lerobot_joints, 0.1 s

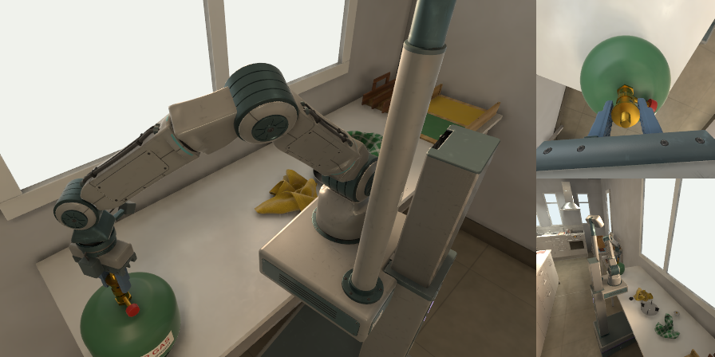R joints -85 41 -32 90 25 56 113, 315 501 1009, 0 0 -100, -93 -37 0, 35. Torso joints 580. Base. Camera -226 645 1650, 51 -60 -62, -77 -64 -1
{"j1.pos": -84.8, "j2.pos": 40.8, "j3.pos": -32.5, "j4.pos": 90.1, "j5.pos": 25.2, "j6.pos": 56.4, "j7.pos": 113.1, "grip.pos": 32, "t1.pos": 580.3, "forward.pos": 0.0, "left.pos": 0.0, "turn_left.pos": 0.0}

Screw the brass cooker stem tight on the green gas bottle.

{"j1.pos": -89.2, "j2.pos": 42.7, "j3.pos": -39.7, "j4.pos": 90.4, "j5.pos": 30.8, "j6.pos": 57.6, "j7.pos": 136.2, "grip.pos": 20, "t1.pos": 580.6, "forward.pos": -0.1, "left.pos": 0.0, "turn_left.pos": 0.0}
